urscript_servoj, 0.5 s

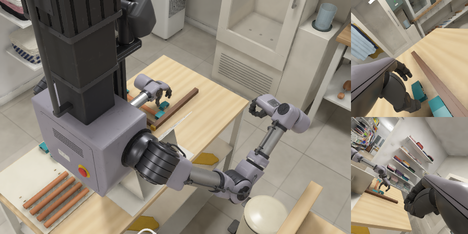R joints 39 27 88 87 -90 -49, 602 -248 1143, 17 47 -86, 29 81 50, 0, tips 15 41 123, 21 51 125, 5 49 125, -12 41 60, -27 39 55. L joints 25 -2 67 -1 -49 1, 648 244 855, 10 -3 -99, -100 0 -10, 60, tips 15 -8 125, 24 -83 126, 5 -83 125, -12 -41 59, -27 -39 53. Torso joints 533. Base. Camera -467 -627 2231, 56 40 -73, 62 -78 5
servoj([0.6828, 0.4732, 1.5331, 1.5204, -1.5685, -0.8565]) # right
rq_move(255) # right
set_thumb([0.015, 0.041, 0.123]) # right
set_index([0.021, 0.051, 0.125]) # right
set_middle([0.005, 0.049, 0.125]) # right
set_ring([-0.012, 0.041, 0.060]) # right
set_little([-0.027, 0.039, 0.055]) # right
servoj([0.4415, -0.0425, 1.1654, -0.0223, -0.8615, 0.0221]) # left
rq_move(95) # left
set_thumb([0.015, -0.008, 0.125]) # left
set_index([0.024, -0.083, 0.126]) # left
set_middle([0.005, -0.083, 0.125]) # left
set_ring([-0.012, -0.041, 0.059]) # left
set_little([-0.027, -0.039, 0.053]) # left
set_torso([0.533])
set_base([0.000, 0.000, 0.0000])

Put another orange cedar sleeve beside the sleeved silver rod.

set_thumb([0.016, 0.044, 0.123]) # right
set_index([0.021, 0.049, 0.124]) # right
set_middle([0.005, 0.048, 0.124]) # right
servoj([0.2123, -0.0484, 1.5536, -0.2193, -1.0694, 0.3108]) # left
rq_move(101) # left
set_thumb([0.015, -0.010, 0.124]) # left
set_index([0.023, -0.083, 0.126]) # left
set_middle([0.005, -0.084, 0.125]) # left
set_ring([-0.011, -0.040, 0.065]) # left
set_little([-0.027, -0.037, 0.059]) # left
